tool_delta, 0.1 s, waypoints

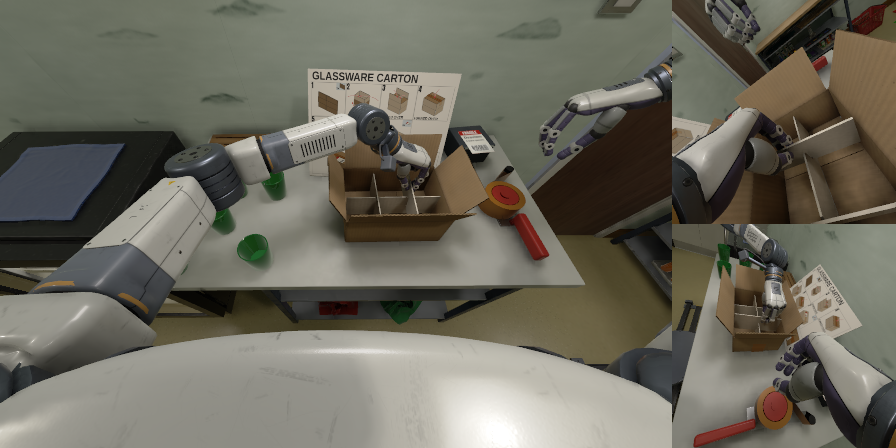R 458 308 378, -12 97 -21, -86 0 51, 10, tips 15 34 124, 21 59 125, 4 59 125, -12 60 122, -28 62 109. L 200 451 411, 16 99 -3, -98 16 -12, 0, tips 15 -39 124, 24 -51 125, 6 -53 124, -10 -43 56, -22 -42 51. Base. Head 0 57. Camera 556, 0 84 54, 100 0 0

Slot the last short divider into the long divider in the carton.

R500501500501500498501t500500500i500500500m500500500r500500500l500500500 L500500502500500499501t502486495i497507497m500504498r500500500l501501501 B500500500 E504499
